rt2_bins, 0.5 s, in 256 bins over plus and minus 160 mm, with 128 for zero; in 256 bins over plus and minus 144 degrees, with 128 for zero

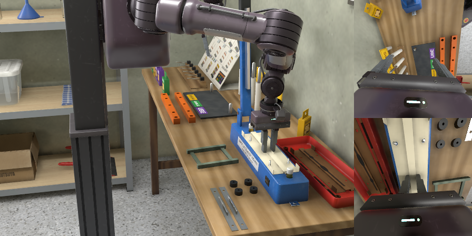R 431 -135 76, 0 0 -100, -100 0 0, 17. L 412 304 280, 19 -11 -98, -94 27 -22, 110. Base. Camera -105 -1372 726, 18 91 -38, 98 -20 -1

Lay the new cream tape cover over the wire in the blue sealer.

0 128 128 128 128 128 128 181 128 128 128 128 128 128 0 128 128 128
